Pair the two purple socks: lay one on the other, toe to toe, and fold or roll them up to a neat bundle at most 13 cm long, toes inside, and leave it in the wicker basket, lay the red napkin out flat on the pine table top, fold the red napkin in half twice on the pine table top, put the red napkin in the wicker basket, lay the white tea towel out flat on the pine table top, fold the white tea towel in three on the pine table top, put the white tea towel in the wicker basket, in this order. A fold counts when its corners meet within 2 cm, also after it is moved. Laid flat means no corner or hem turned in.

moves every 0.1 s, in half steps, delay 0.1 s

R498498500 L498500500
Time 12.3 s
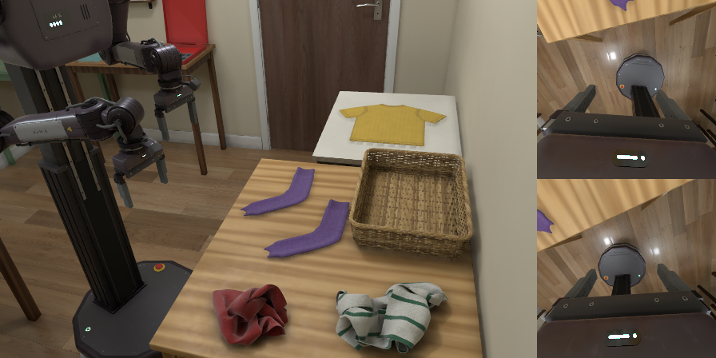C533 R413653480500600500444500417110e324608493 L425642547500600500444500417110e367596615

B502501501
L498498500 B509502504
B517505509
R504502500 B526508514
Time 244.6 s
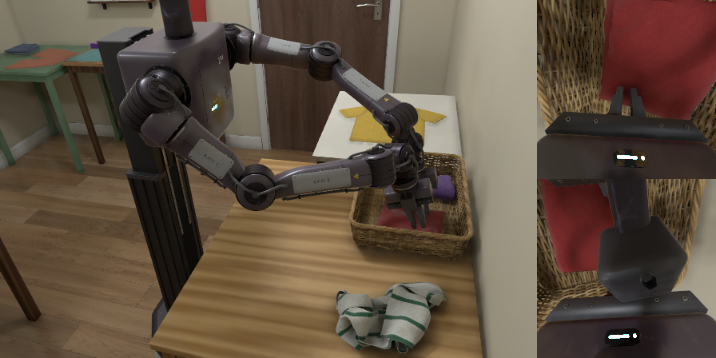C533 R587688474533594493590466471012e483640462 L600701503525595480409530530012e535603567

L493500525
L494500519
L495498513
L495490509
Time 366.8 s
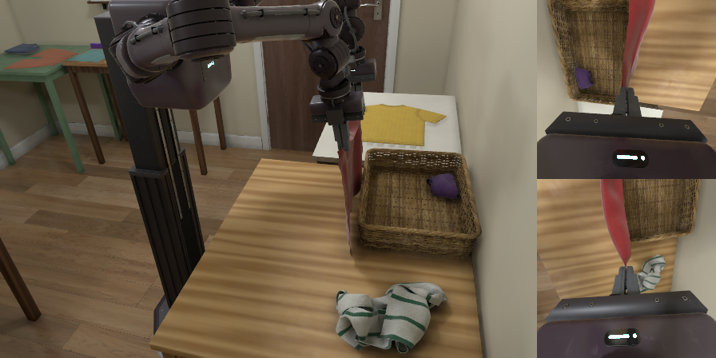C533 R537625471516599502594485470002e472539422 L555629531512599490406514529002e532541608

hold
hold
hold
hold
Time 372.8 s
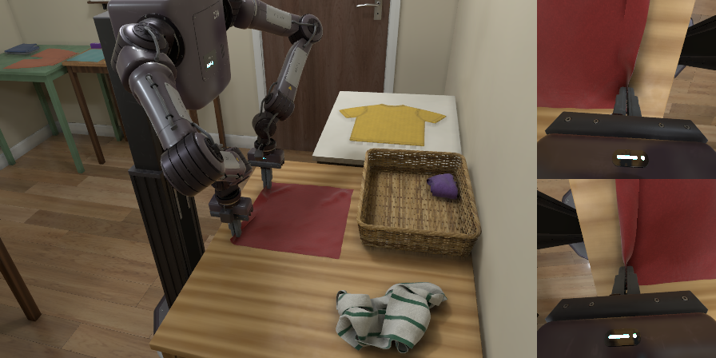C533 R464703494503600509595500470002e460597419 L486703552497599490405500530002e525595615

L498498500
hold
hold
hold
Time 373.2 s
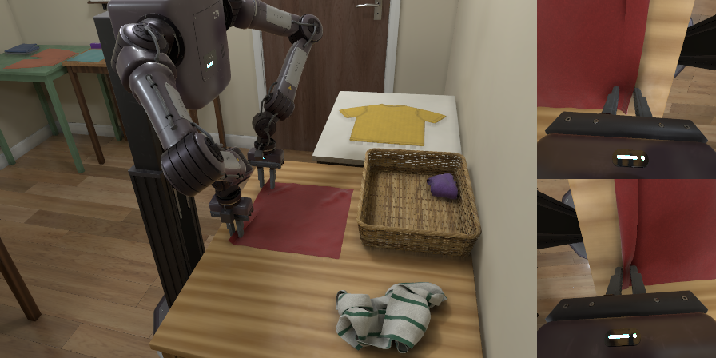C533 R464703494503600509595500470022e460597419 L486703552497599490405500530026e525595615

hold
hold
R494496501 L494498503
R486490503 L485492506
R479488506 L473488509
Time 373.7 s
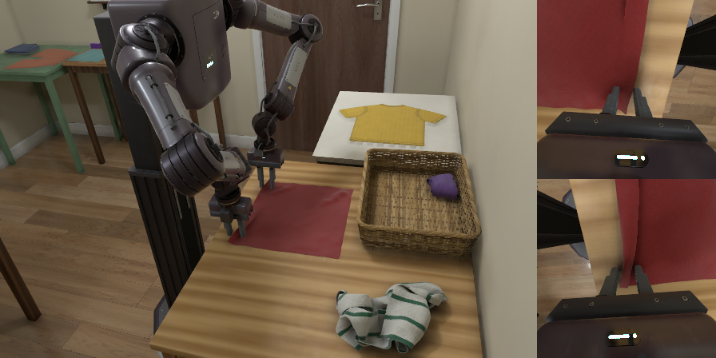C533 R464702494503600509595500470030e460597418 L486702553497599490405500530026e525595615

R473492509 L465490512e482514520
R471496509 L461496512e476520523
R473502509 L459502512
R475508509e480514498 L465508510
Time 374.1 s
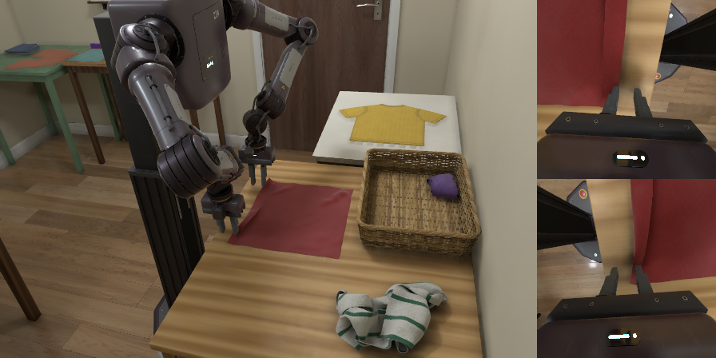C533 R458701496503600509595500470030e458598418 L478701555497599490405500530026e522597619

R477512507e474518499 L469512509
R480514504e482512500 L475514509e485516510
R488514503 L485514506e481516514
R492506503 L490506503e487508511
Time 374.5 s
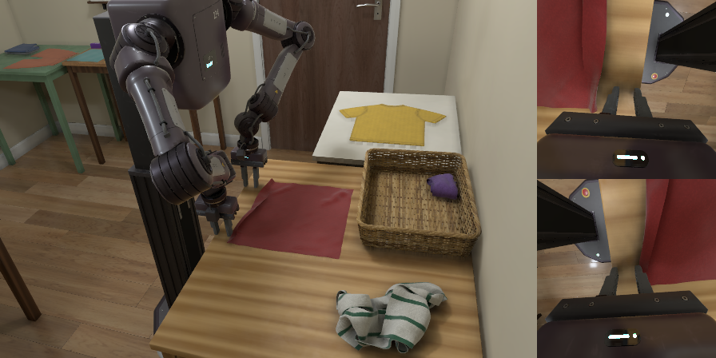C533 R454704497503600509595500470030e454601418 L472704557497600490405500530026e519600620

R496494502 L494494503
R500480500 L500478500
R502462498 L506462499
R512450495 L515450494
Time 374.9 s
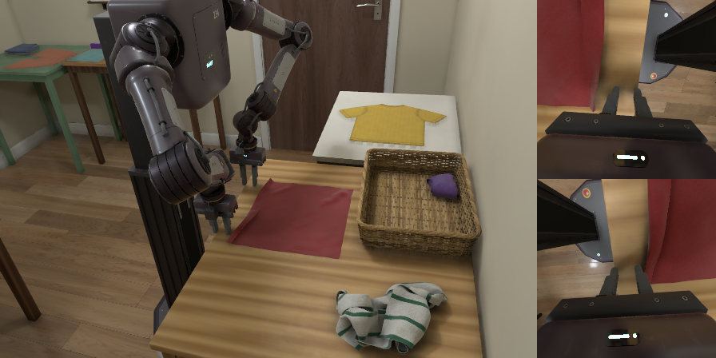C533 R453701497503600509595500470030e454601418 L472701557497599490405500530026e518601622

R523448493 L531448489
R533450490500500500505e513476493 L547450485500500500506
R541454488e519474494 L555454484
R535464488500502500512 L549464487502500500516
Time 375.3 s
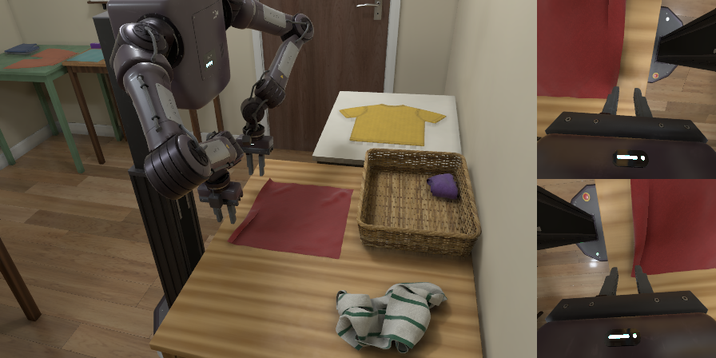C533 R459690495504599509595499470030e454596415 L480690554497599490405500530026e519596624

R521476492 L531476491
R510488497 L513488495500500500500
R502496500 L504496498
hold
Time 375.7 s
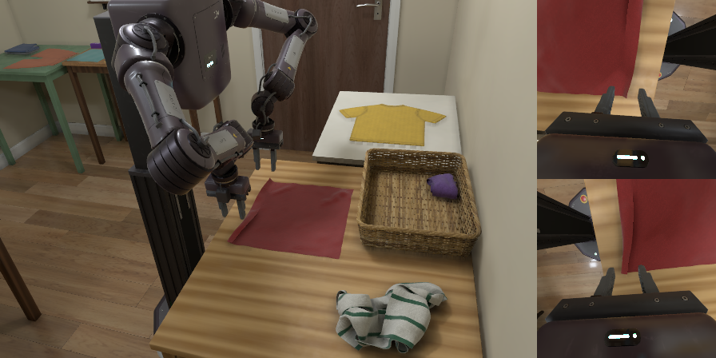C533 R464685494504599510595500469042e456593415 L486685552497599490405500530042e522592623

hold
hold
hold
R525502487498498502500 L524502499502500500500e509490493
R556504474494498503500 L552504498506498497500e517484488
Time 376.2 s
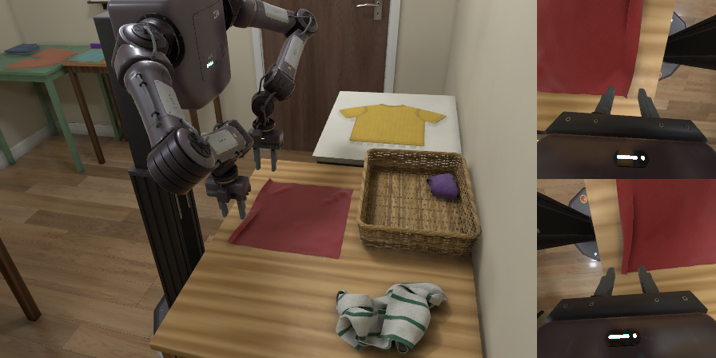C533 R465685493503600509595500469042e456593415 L487685552497599491405500530042e522592623

R579506463492498503500 L574506496508498497500
R588508458492498503500 L584508495508498497500
R588508456492498501500 L584508495508498497500
R578506461492498501500e534484513 L576506496508498497500
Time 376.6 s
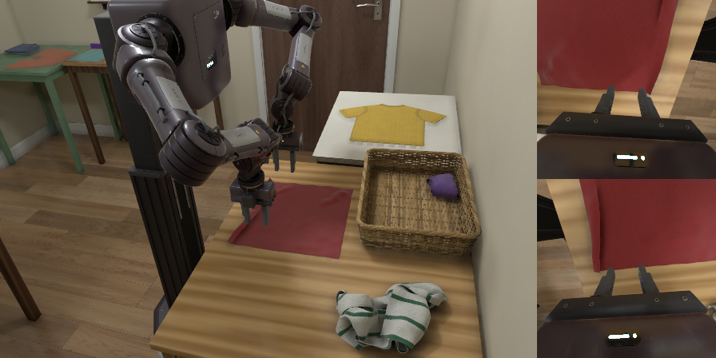C533 R483687485501600504596500471042e461590416 L504687551499600496404500528042e525589621

R558504474494500501500 L556502496
R537502484496500500500 L534502498504500500500
R515500492 L514500501
L502498500500500498500
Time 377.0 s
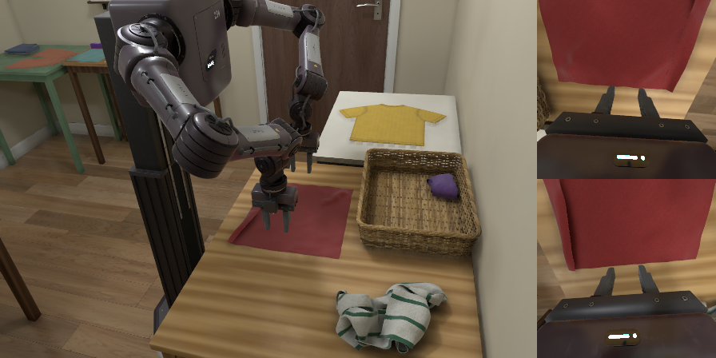C533 R494688480500600500596500471042e467587418 L515688551499600500404499528042e527588618

hold
hold
R500516500 L500516502
R500532498 L500534502
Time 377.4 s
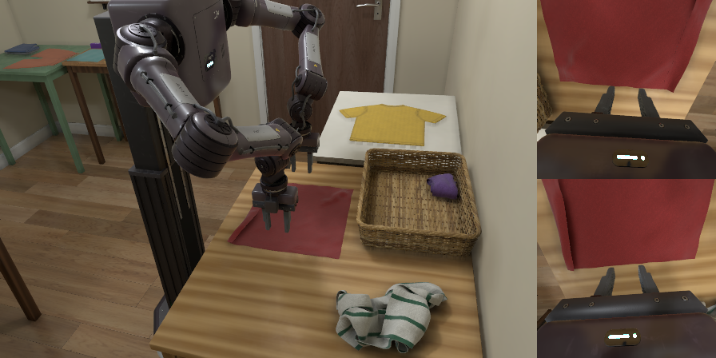C533 R494689479500600500596500471042e467587418 L516688551500600500404500528042e527588618

R500542498 L500544502e501514488
R500546500 L502546502
R498544500 L500544502
R498538500 L498538502
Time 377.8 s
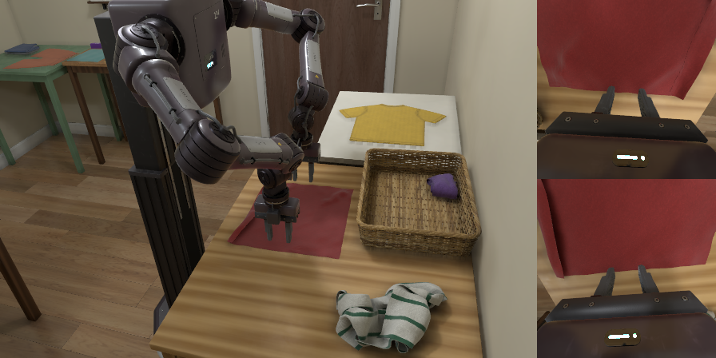C533 R495698479500600500596500471042e467592420 L516698551500600500404500528042e527591616

R498530500 L498528502
R498520500 L498520502
R500512500 L498512500
R498506500 L498506498
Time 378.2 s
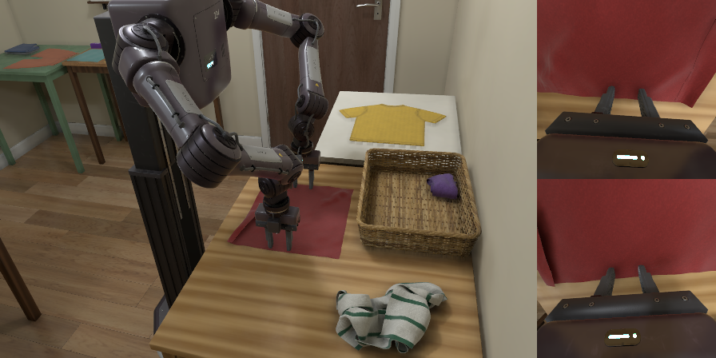C533 R495704479500600500596500471042e467595421 L516704551500600500404500528042e526594615

R498506500
R498506500500500500490 L500506500500500500490
R498506500500500500490 L500506500500500500490
R498506500500500500490 L498506500500500500490
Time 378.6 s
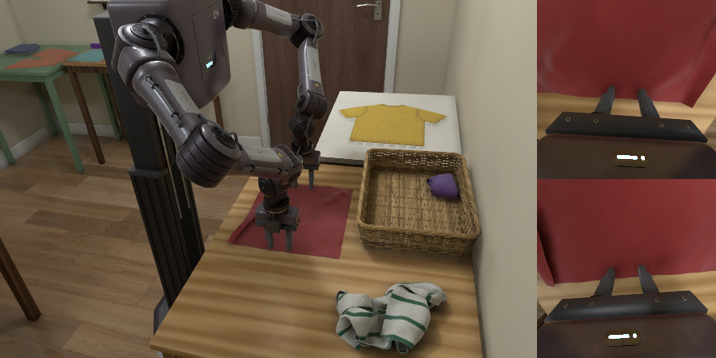C533 R495704479500600500596500471042e467595422 L516704551500600500404500528042e526594614

R498506500500500500490
R498506500500500500490 L498506500500500500490
R498506500500500500490 L498506500500500500490
R498506500500500500490 L498506500500500500490
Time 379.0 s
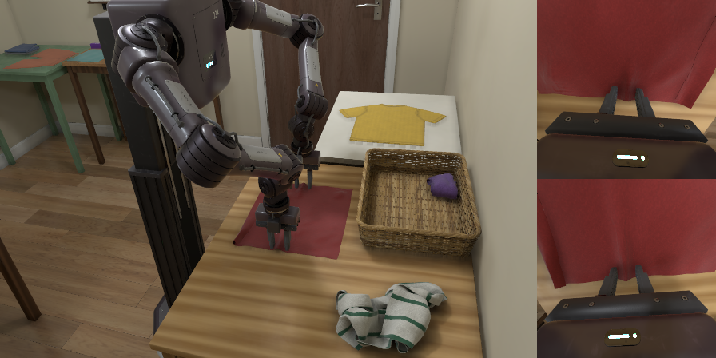C533 R495704479500600500596500471032e467595422 L516704551500600500404500528032e526594614

L498506500500500500490
R498506498500500500490 L498506502500500500490
R498506498500500500490 L498506502500500500490
R498506498500500500494 L498506502500500500494
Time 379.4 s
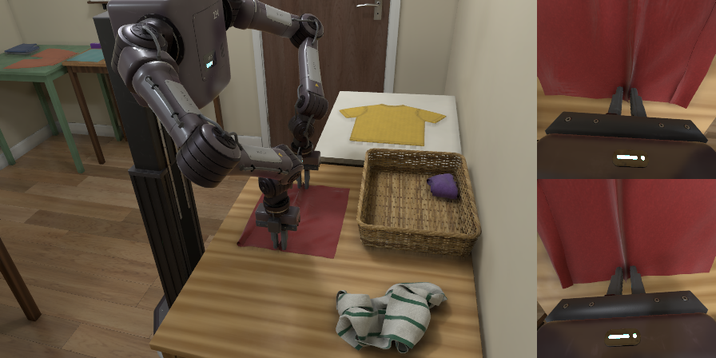C533 R495704479500600500596500471013e467595422 L516704551500600500404500528012e526594614

R496506498500500500494 L498506502500500500494
R496506500500500500495
L500506502500500500495
hold
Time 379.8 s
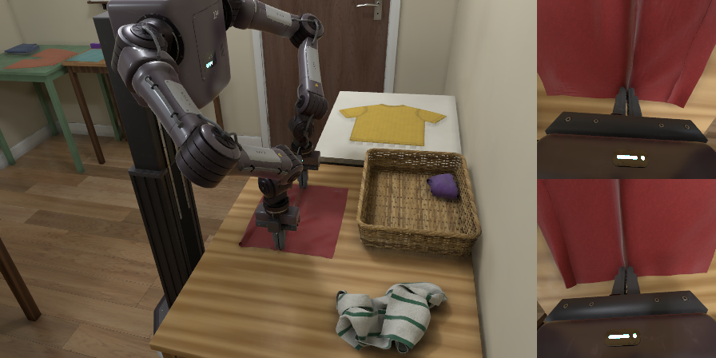C533 R495704479500600500596500471002e467595422 L516704551500600500404500528002e526594614

hold
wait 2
R502482498 L504482500
R506456497e505476491 L506456499
R508434497e507464487 L510432497
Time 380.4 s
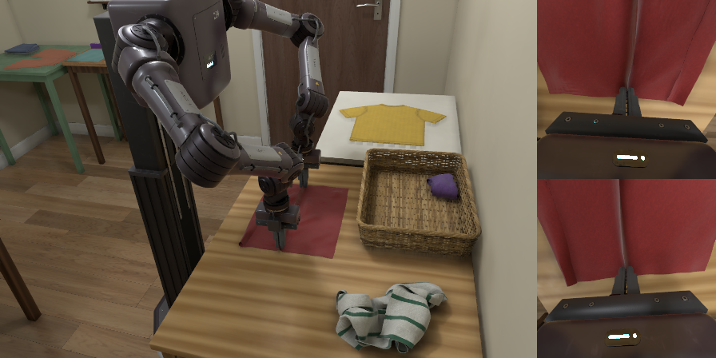C533 R496701479500600500596500471002e467594421 L517701551500600500404500528002e526594615

R508424497500502500500 L512422497498500500500
R512418497504504500500 L521418494496504500500
R517418494506506497500 L533420490494506503500e508454515
R523420493510508497500 L543420487492508505500
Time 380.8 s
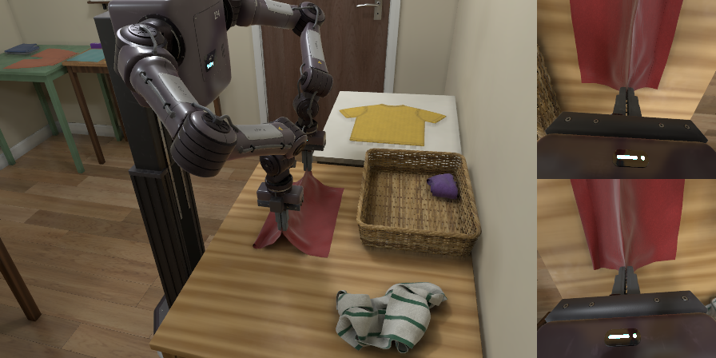C533 R498684478501600502595499469002e466586417 L521684550500600497405500530002e527586619

R525422493512510497500 L551420485488510505500
R527426493512510497500 L554424482488512503500
R530432495510512497500 L556432482490512503500
R534450494506512497500 L560450482494512503500
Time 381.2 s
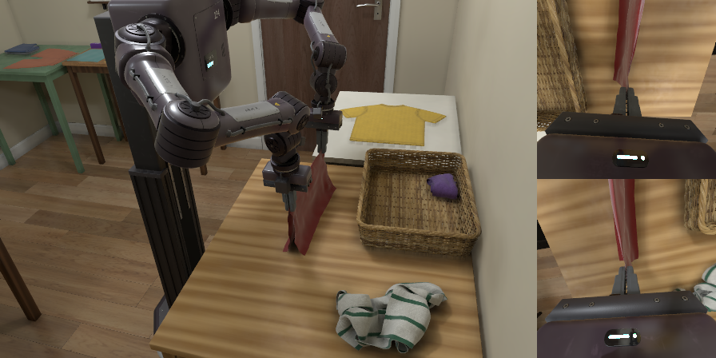C533 R505668476504599510593500462002e461578412 L533667546496599490407500538002e527577623

R539470492504512498500 L568470479496512502500
R541484490502512500500 L570486476498510500500
R541492490500510500500 L566492477498510498500e520490462
R531496493500508500500 L549494485500508498500e517492466
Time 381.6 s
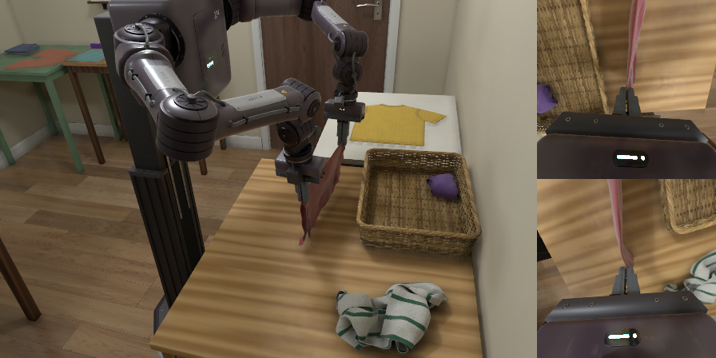C533 R514661474506599512589500454002e462575412 L548662541493599487411500545002e530574618

R518498498 L529496491500506498500e510494479
R504498500500502498500 L510498497
R498498500
hold
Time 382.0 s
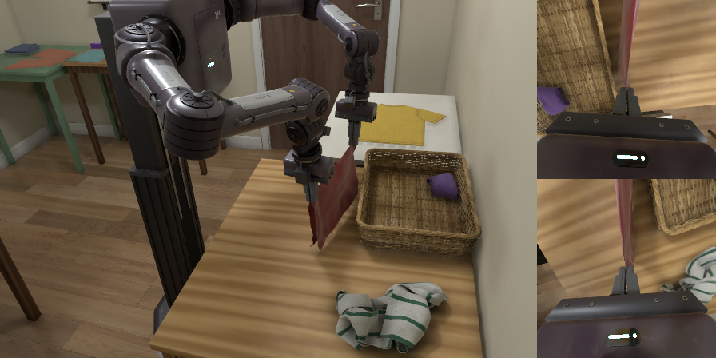C533 R517661474507599512587500451002e464575413 L554661539493599487412500548002e533572614

hold
hold
hold
hold
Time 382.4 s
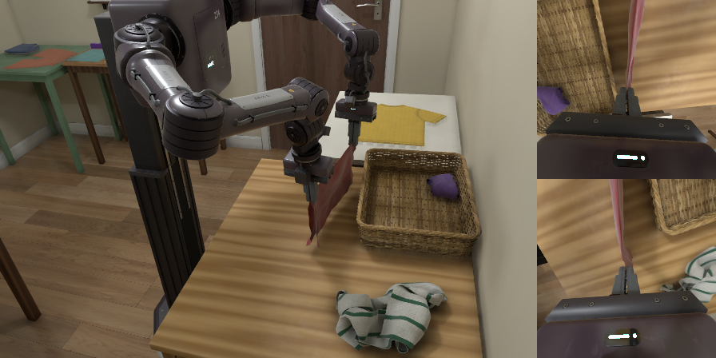C533 R517661474507599512587499451002e464575413 L554661539493599487412500548002e533572614

hold
hold
hold
hold
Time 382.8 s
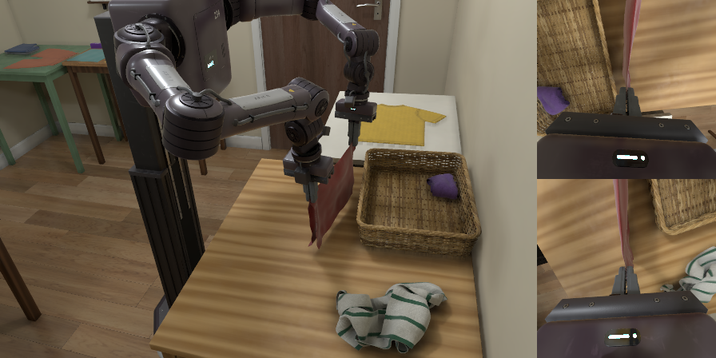C533 R517661474507599512587499451002e464575413 L554661539494599487412500548002e533572614

hold
hold
hold
hold
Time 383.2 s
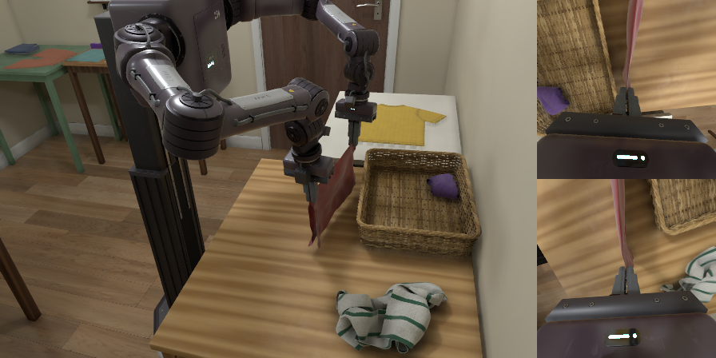C533 R517661474507599512587499451002e464575413 L554661539493599487412500548002e533572614

hold
hold
hold
hold
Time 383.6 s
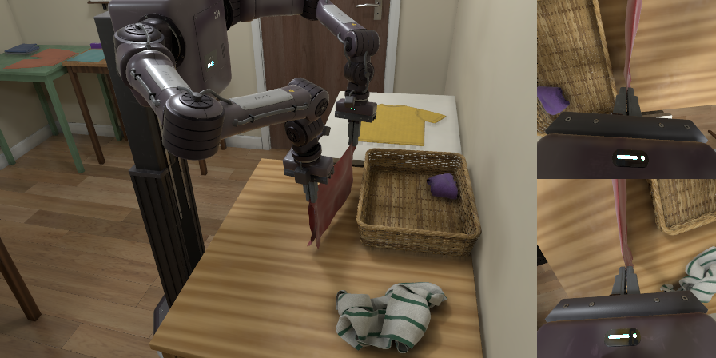C533 R517661474507599512587499451002e464575413 L554661539493599487412500548002e533572614

hold
hold
hold
hold
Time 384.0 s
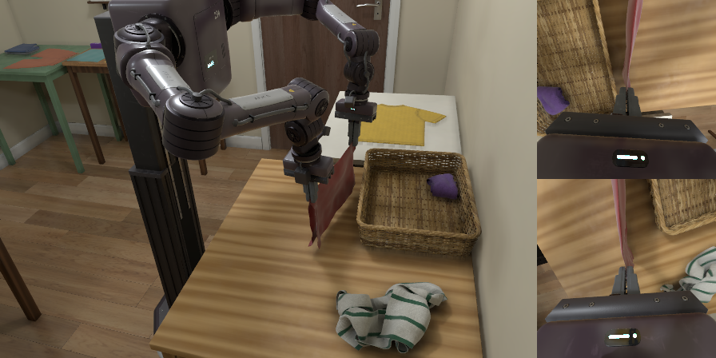C533 R517661474507599512587499451002e464575413 L554661539493599487412500548002e533572614

hold
hold
hold
hold
hold
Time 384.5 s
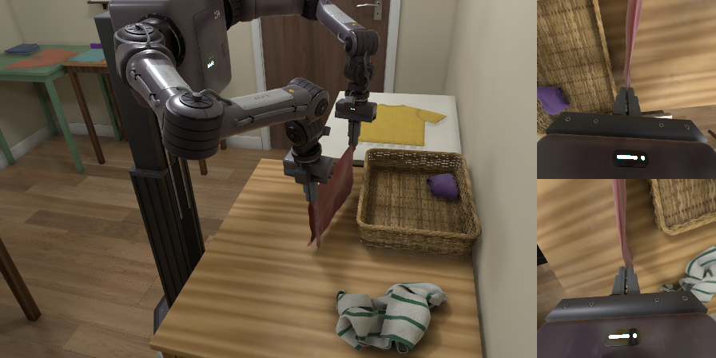C533 R517661474507599512587499451002e464575413 L554661539493599487412500548002e533572614

hold
hold
hold
R496508502 L494510503
R490518505e504504504 L490520505
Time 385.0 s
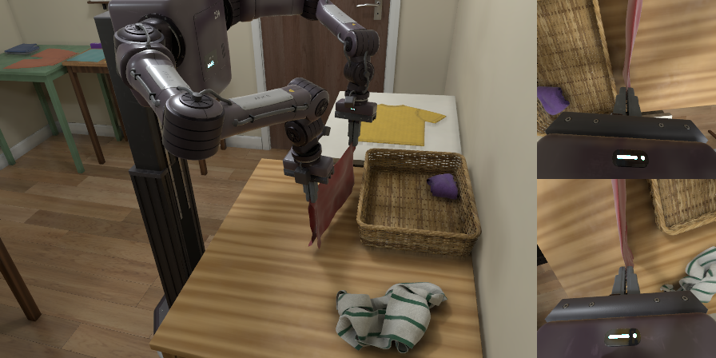C533 R517661474507599512587499451002e464575413 L554661539493599487412500548002e533572614

R483524508e502504502 L485522508
R477522512 L477522512
R468518518500500498500 L468518518500500498500
R464512520 L462512520498500498500
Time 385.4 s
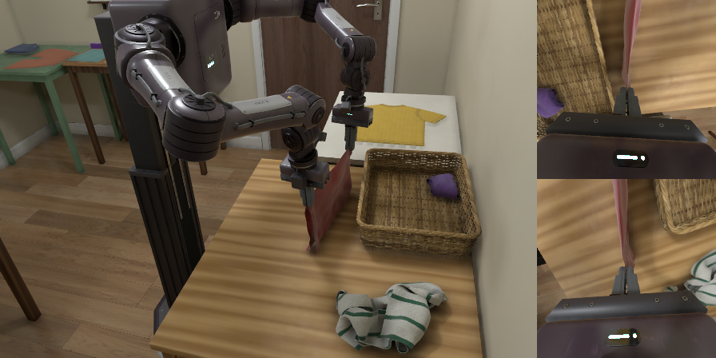C533 R515666475507599512587500451002e464576413 L551666541493599488412500548002e532574616

R462510520498502496500 L460510522498500498500
R460512520 L460512522498500496500
R458516523498500496500 L458516523498500496500
R456520523497500494500 L458522523497500494500
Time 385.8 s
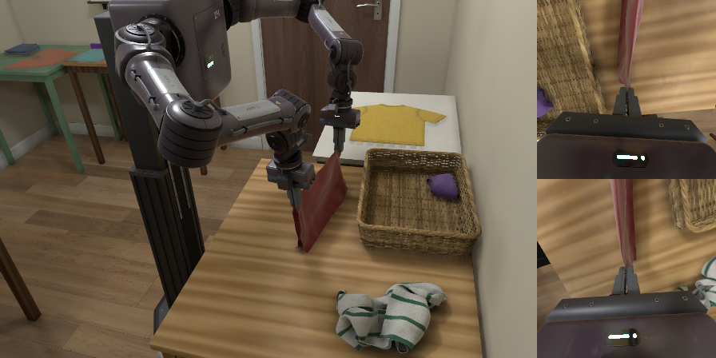C533 R507669480510599511587497451002e462579413 L543669546496599486412503548002e528576622

R454528525497500492500 L456528523497500492500
R452538525495500492500 L452536525495500490500
R452544525493500489500 L452546525493500489500
R453552527493500487500 L453552527493502487500
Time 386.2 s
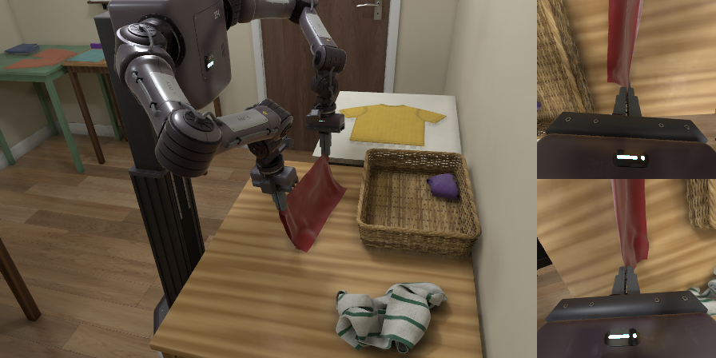C533 R497676485514599508587491451002e461584414 L533675551501599484413509548002e522578630

R453556527492500485500e495538513 L453554527493500487500e467512534
R452556525492500485500e495536513 L454554525490500485500e467512530
R456552523495500487500e495532513 L456552523490500485500
R458546523495500487500e506526515 L456548523493500487500
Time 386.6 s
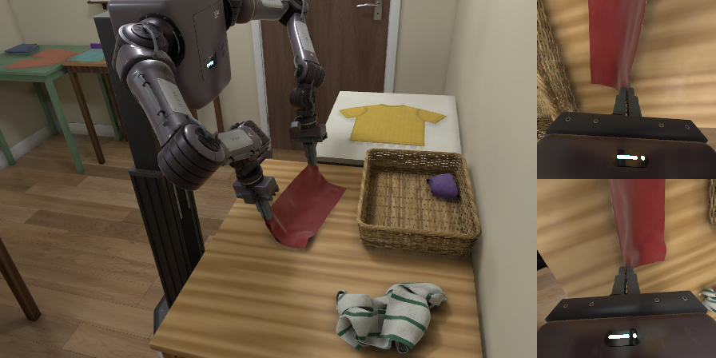C533 R487688491525597502585479452002e460593417 L523688556511597478414520547002e515581638

R460540520495500488500e522516522 L460540520495500488500
R462538520495500490500 L464536518495500490500
R470532517497500492500 L470532517495500492500
R475524513497500492500 L475526515495500492500
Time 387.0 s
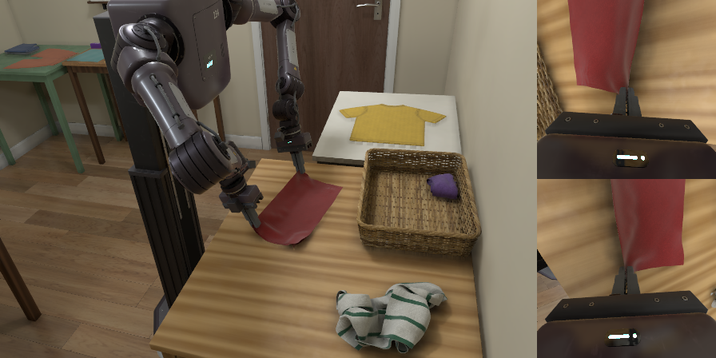C533 R478698496533594497583470453002e464598422 L515697561519595474416530546002e509585642

R483516508497500494500 L483516508495500494500
R488510505 L486508503498500496500
hold
hold
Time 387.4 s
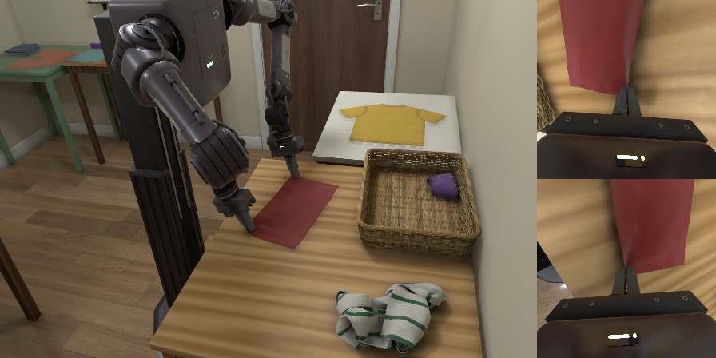C533 R474702498536593496582466454002e471600428 L511702564522593471418534545002e507587643

R496500498
R496500500500500498500
hold
hold
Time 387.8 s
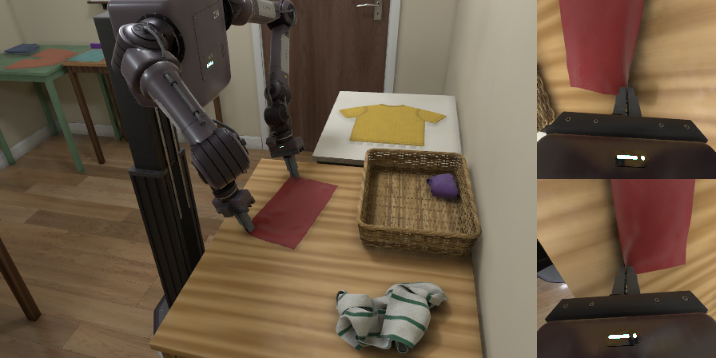C533 R474702498537593496582466454002e471600428 L510702564523593471418534545002e507587643

L498500500
hold
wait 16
R498498498500500500520 L498498500500500500520
hold
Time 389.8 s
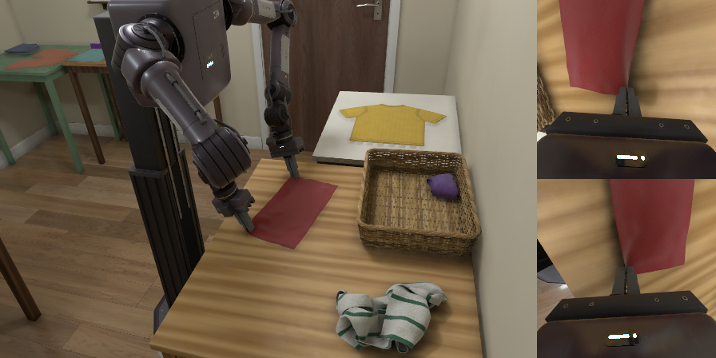C533 R474702498537593496582465454002e471600428 L510702564523593471418534545002e507587643

hold
R498500500
hold
hold
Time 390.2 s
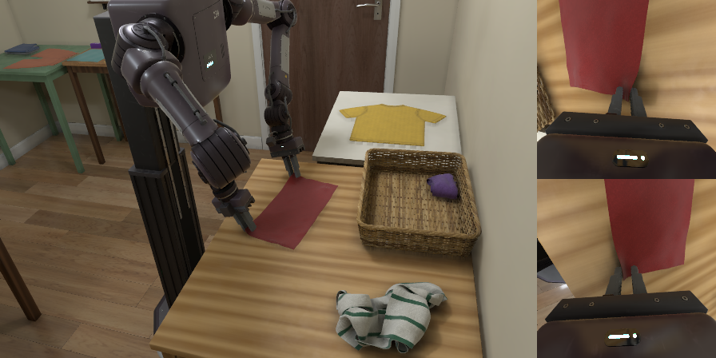C533 R474702498537593496582466454022e471600428 L510702564522593471418534545021e507587643

R496500500 L496498500
R488498505 L488498503
R481496508 L481496508
R473490513 L475490513
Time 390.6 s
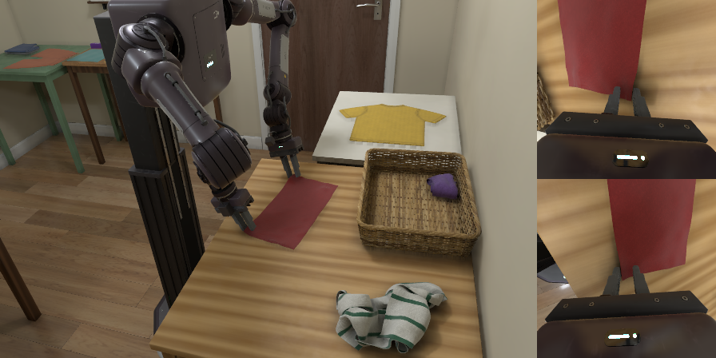C533 R473702499537593496582466454022e471601429 L509702564522593471418534545022e506586643

R473484513500500500506 L473484513500500500506
R483478508502500504500 L481476508502500504500
R498472500505500508521 L496470498505500508521
R517468490507500513500e415498441 L517468486507500511500
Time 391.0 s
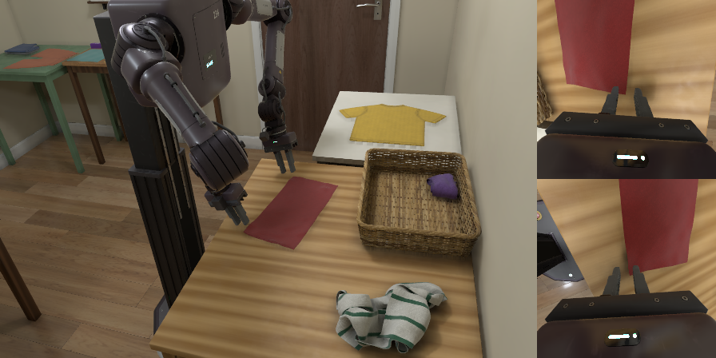C533 R469698501535594497583468454022e470602428 L505698567521594472417532546035e503584646

R532466482510500517534e398504445 L532466479510500515519
R541464471510500519500e416504463 L541462473510500519500
R547464469510500519520e462496480 L548462475512500521519
R551462468510500519500 L550462475512500523500
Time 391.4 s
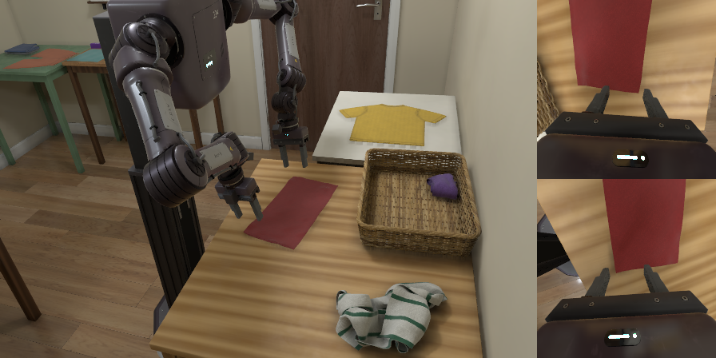C533 R476690497522597504586482452069e452602418 L513690562509597478414519547068e508581643

R549462471510500521506 L550464475512500521507
R538470476508500517500 L540468478510500517500
R525480485505500512500 L524478483507500511500
R511488493503500506500 L509488491505500506500
